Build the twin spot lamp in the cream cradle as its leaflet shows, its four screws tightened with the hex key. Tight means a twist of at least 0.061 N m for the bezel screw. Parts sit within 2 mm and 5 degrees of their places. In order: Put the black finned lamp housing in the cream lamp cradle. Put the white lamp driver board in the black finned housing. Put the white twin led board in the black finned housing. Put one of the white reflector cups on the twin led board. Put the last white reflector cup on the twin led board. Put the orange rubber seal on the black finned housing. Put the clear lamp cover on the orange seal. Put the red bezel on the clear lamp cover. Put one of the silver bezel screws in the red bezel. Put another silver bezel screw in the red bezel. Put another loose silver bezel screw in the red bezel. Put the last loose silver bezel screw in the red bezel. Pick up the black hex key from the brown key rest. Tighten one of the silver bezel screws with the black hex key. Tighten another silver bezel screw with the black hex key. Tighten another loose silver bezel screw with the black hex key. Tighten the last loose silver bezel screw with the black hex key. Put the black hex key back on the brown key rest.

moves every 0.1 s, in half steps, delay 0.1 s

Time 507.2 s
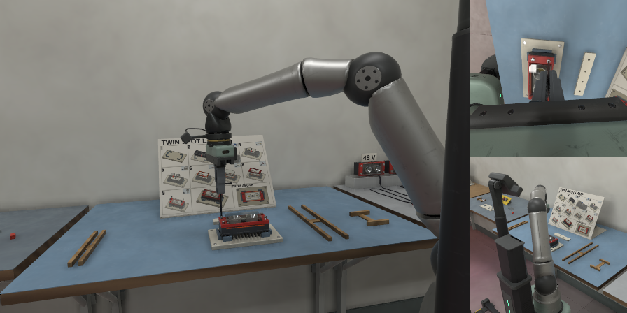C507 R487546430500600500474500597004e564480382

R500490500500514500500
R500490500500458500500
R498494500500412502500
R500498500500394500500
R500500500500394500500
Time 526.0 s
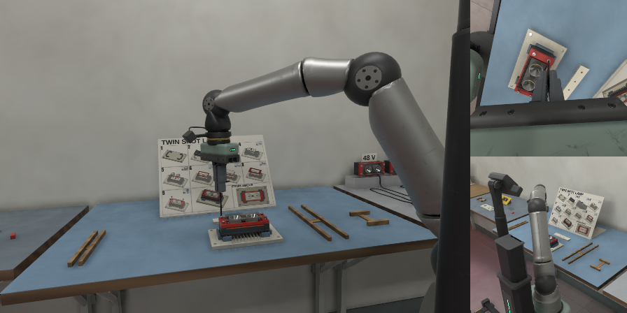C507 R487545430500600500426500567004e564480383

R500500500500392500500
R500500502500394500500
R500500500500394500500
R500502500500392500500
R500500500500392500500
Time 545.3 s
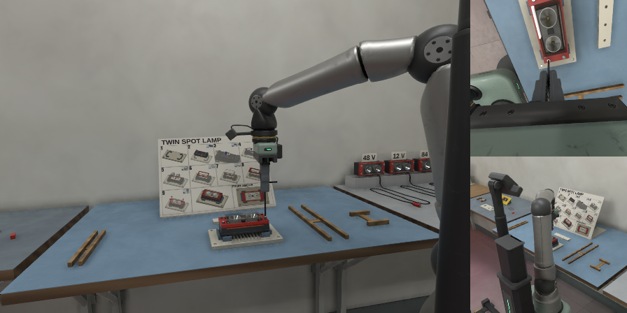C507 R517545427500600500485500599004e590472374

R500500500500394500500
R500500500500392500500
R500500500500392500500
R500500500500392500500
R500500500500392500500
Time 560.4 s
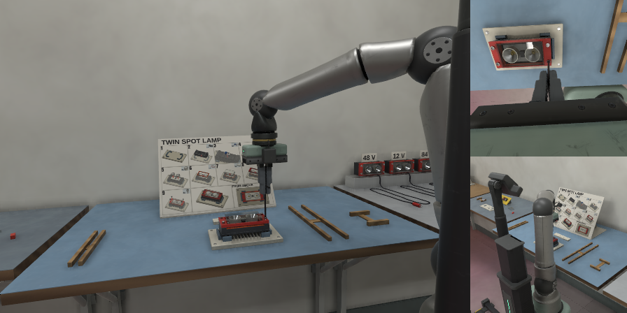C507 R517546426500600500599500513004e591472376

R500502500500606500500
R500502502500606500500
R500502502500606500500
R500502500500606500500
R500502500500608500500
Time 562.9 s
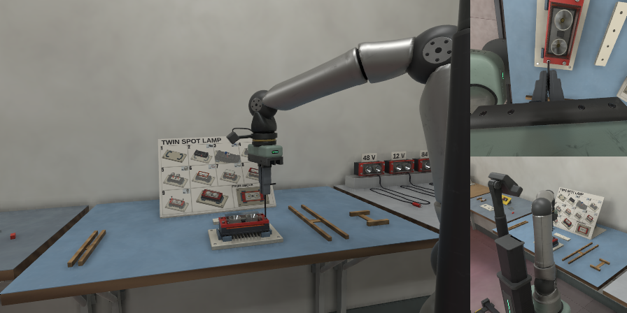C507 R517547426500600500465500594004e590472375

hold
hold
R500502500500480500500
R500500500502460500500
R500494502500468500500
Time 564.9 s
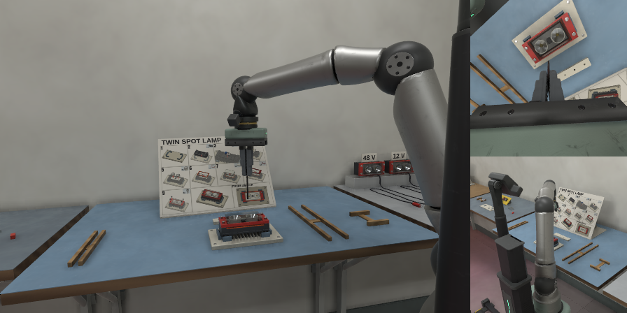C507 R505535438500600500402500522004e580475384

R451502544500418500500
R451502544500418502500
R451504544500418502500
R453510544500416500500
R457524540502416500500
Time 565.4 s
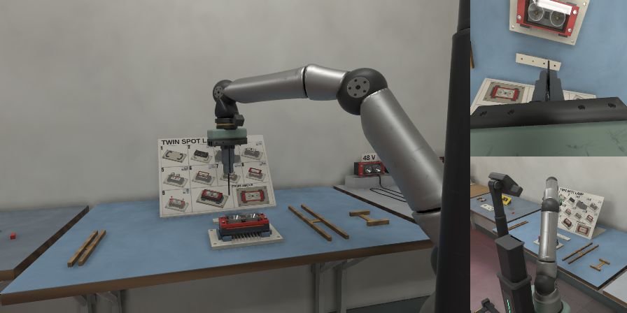C507 R491536450500600499416500446004e567484399

R463538535502418500500
R472550526500418500500
R481556518500420500500
R491550509500430502500
R494542502500446502500
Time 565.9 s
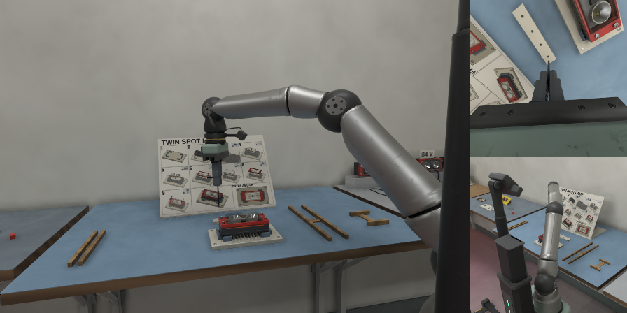C507 R483548457500600500478500402004e560494410

R498524500500470500500
hold
hold
hold
R502514502
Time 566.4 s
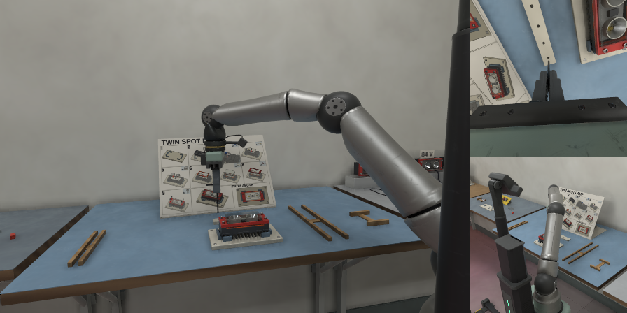C507 R483553458500600500497500400004e560494411

R502528502
R500526500
R500518500
R500512500
R500512500
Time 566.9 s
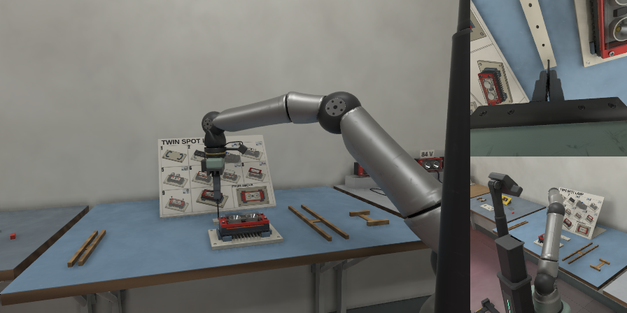C507 R483558458500600500497500400004e561495412

hold
hold
hold
R496502500500500494500
R494504500499500488500
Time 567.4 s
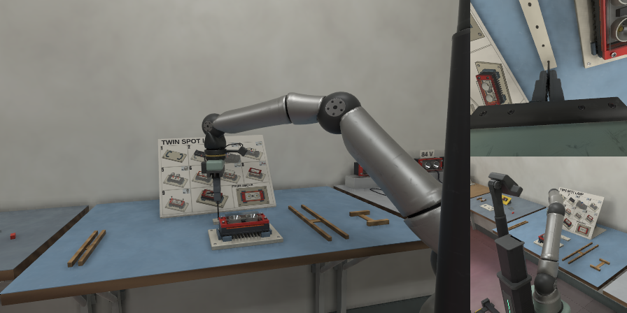C507 R483559458501600500497500400004e561495412

R490504501501500482500
R488500501500500480500
R488502501499500482500
R492502501499500486540
R496500498501500492540
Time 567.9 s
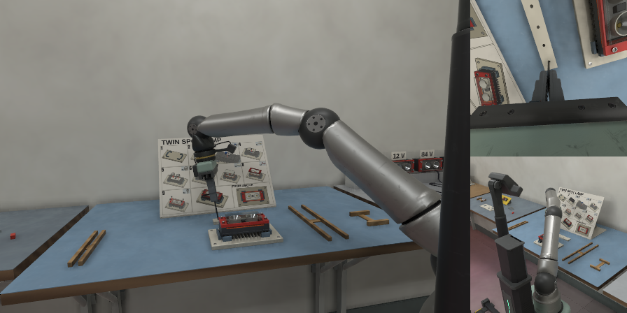C507 R480560458517599499497500400004e550504414

R498500498502500496532
R500500500500500500500
hold
hold
R498498500
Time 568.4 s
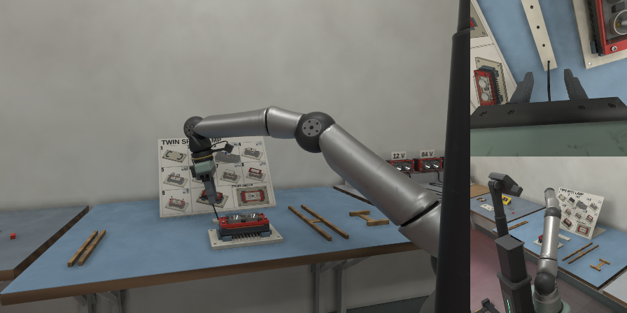C507 R480560458519598500497500400050e547506414

R496484500
R494470500
R494460498
R492458499
R492458501
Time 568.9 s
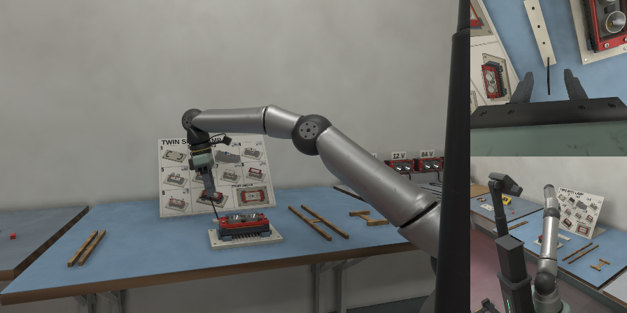C507 R479554458519598500497500400050e545507413

R494466500
R496480500
R498494500
hold
hold
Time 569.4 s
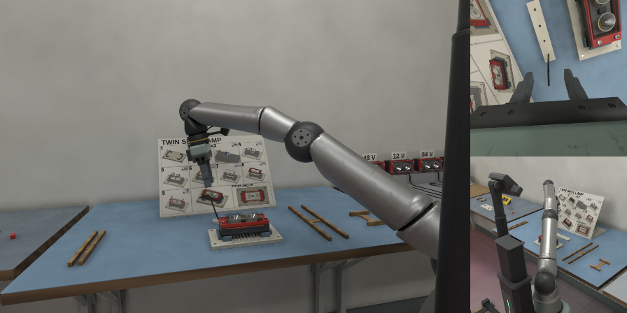C507 R477547458519598499497500400050e541511413

R496500494505512510495
R493500487510526519500
R494498478514538527500
R490500477519546533500
R492496477525548532500
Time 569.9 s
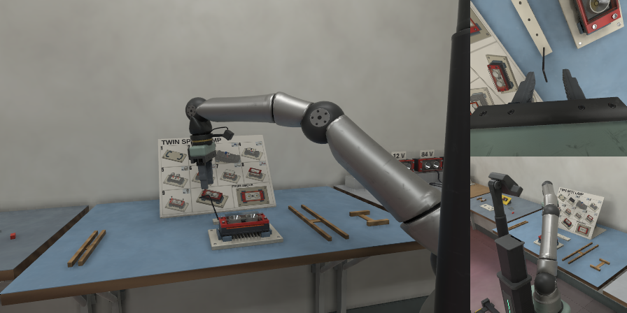C507 R476547454504600506474506404045e550500409

R492498479526548530500
R492504481528546528500
R495508482532546526500
R497512486534546521500
R499514492533546517500
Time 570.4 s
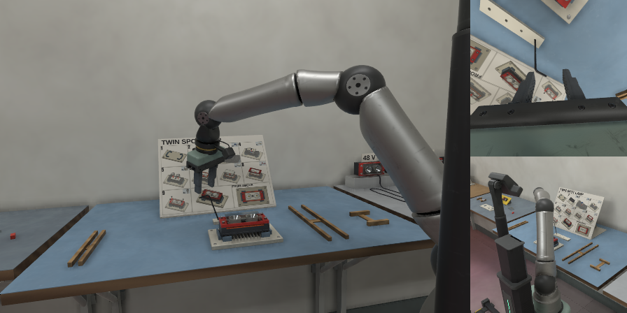C507 R474548449487593535432518429045e563484393

R502518498533546513500
R502520498535544511500
R504520500537544507500
R506520502537544505500
R506520504534542501500
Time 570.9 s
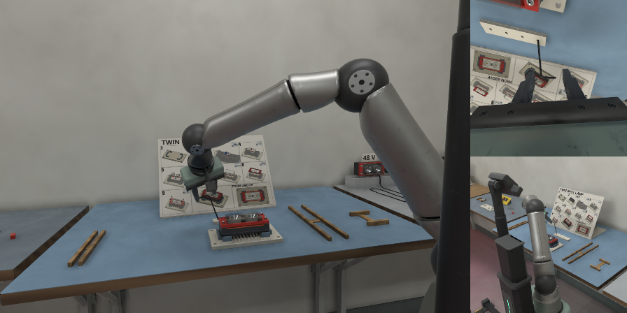C507 R475553448499574567408526471045e558483382

R506518504534540499500e441534491
R506514502530534498500
R506510502522526498500
R504506500512514499500
hold
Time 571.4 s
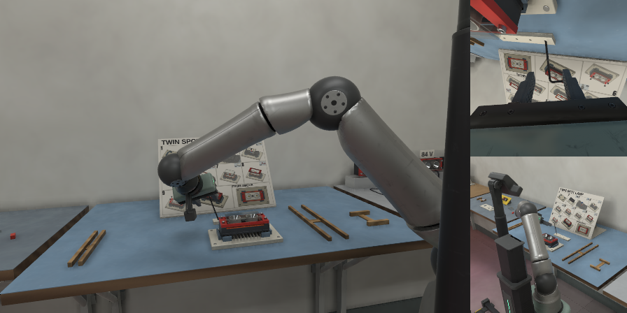C507 R476557449523555581405529507045e544491379

hold
hold
R503510516500502496481
R506520530499502492500
R507522532
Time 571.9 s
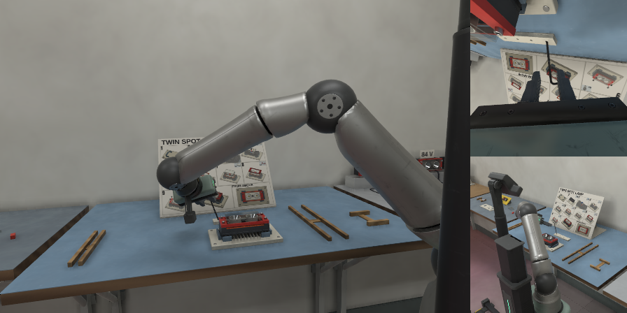C507 R477559451525554581405531509026e543492379

R508518523
R508516523
R508514523
R505510514
R500504504
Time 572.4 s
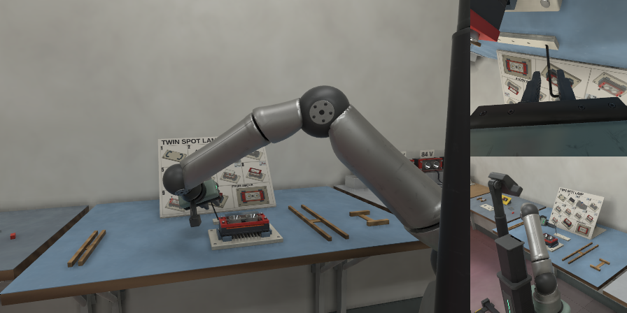C507 R479563458526553580406532509026e541495382

hold
R500500500498500500474
hold
R500500500500500500500
hold
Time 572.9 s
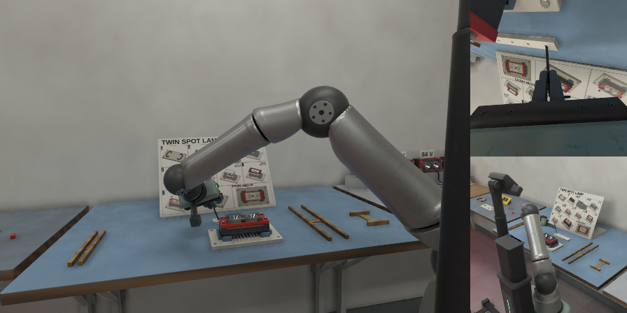C507 R479564458526554580406532509004e541495383

hold
hold
R496488500
R494474500
R496460500
R498454500
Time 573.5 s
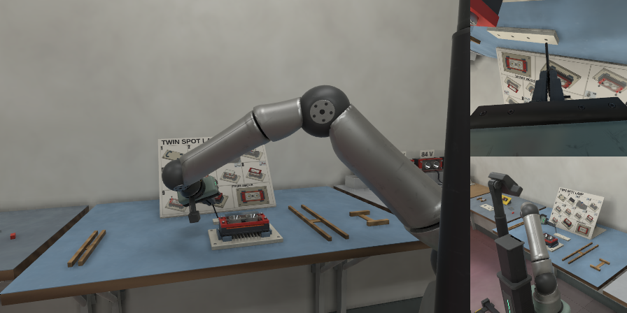C507 R478560458526554580406533509004e541494382

R500468500
R500490500
hold
hold
R524502500492500501500
R552504502482500501500
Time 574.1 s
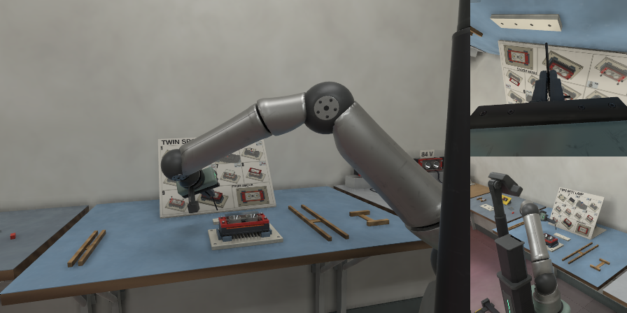C507 R478554458526554580406532509004e543493382

R578504502474502504500
R592506501468502505500
R600504500466502503500
R600506500466502503500
R598506498466502503500
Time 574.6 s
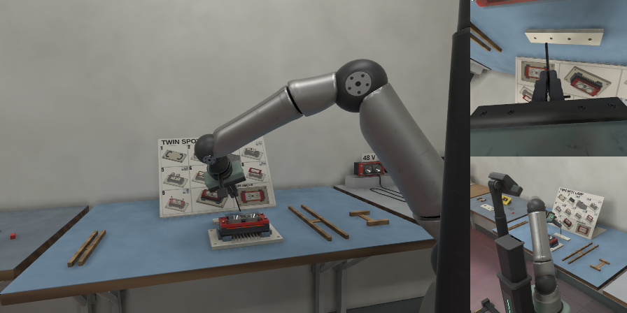C507 R499556459525572565405531502004e561482383

R600504500466502503500
R598504500466502505500
R600504498464502505500
R600502498464500503500
R598502500466500503500
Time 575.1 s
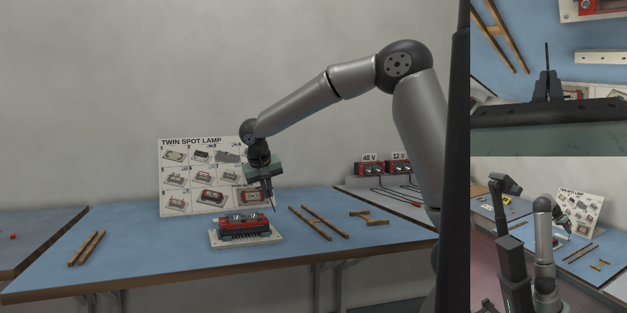C507 R527557459522590538404527493004e580475382

R598502500466502503500
R600502498466502503500
R598500498466502505500
R598500498466502505500
R598502498466502503500
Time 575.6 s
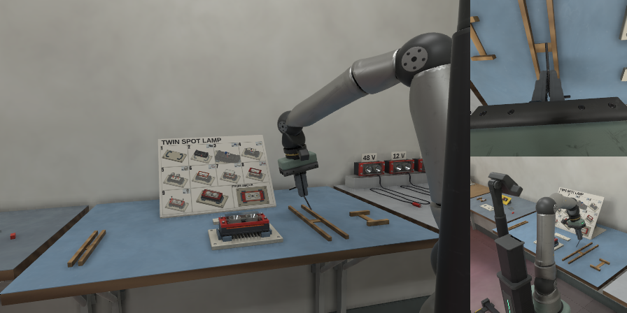C507 R554558458519598507403520486004e590473382

R598500498468500503500
R598498498466500503500
R600498498466502505500
R598500500466502505500
R598502500466500503500
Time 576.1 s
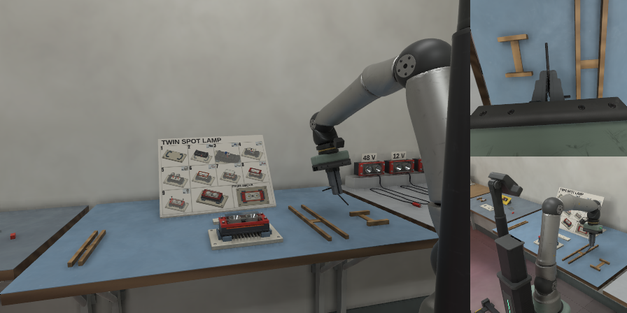C507 R581557458515596476402511482004e593474388

R592518499466500503500
R582534497468502505500
R556546498472502502500
R528548496480500502500
R508530497490500501500
